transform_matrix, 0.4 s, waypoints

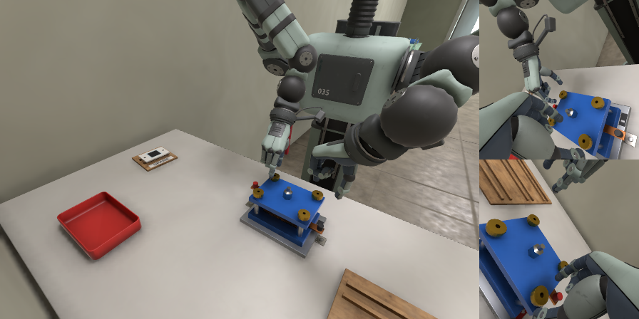R 394 -54 902, 0 0 -100, 99 11 0, 29, tips 13 11 105, 13 68 105, 5 37 63, -8 34 56. L 472 86 966, -1 0 -100, 49 87 0, 28, tips 13 -11 105, 12 -67 105, 5 -37 62, -9 -34 55. Base. Camera 853 128 1239, -71 -45 -54, -55 84 2
right matrix: -0.113 0.994 -0.003 0.394 0.994 0.113 -0.004 -0.054 -0.004 -0.003 -1.000 0.902; gripper: 0.029; thumb: 0.013 0.011 0.105; index: 0.013 0.068 0.105; middle: 0.005 0.037 0.063; ring: -0.008 0.034 0.056
left matrix: -0.873 0.488 -0.008 0.472 0.488 0.873 0.004 0.086 0.009 -0.001 -1.000 0.966; gripper: 0.028; thumb: 0.013 -0.011 0.105; index: 0.012 -0.067 0.105; middle: 0.005 -0.037 0.062; ring: -0.009 -0.034 0.055
base: 0.000 0.000 0.000

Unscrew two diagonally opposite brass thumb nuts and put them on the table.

right matrix: -0.114 0.993 0.004 0.393 0.994 0.114 0.001 -0.055 0.000 0.004 -1.000 0.898; gripper: 0.028; middle: 0.005 0.037 0.062; ring: -0.008 0.034 0.055
left matrix: -0.404 0.915 -0.004 0.477 0.915 0.404 0.003 0.067 0.005 -0.003 -1.000 0.936; thumb: 0.012 -0.011 0.105; index: 0.013 -0.068 0.106; ring: -0.009 -0.034 0.056
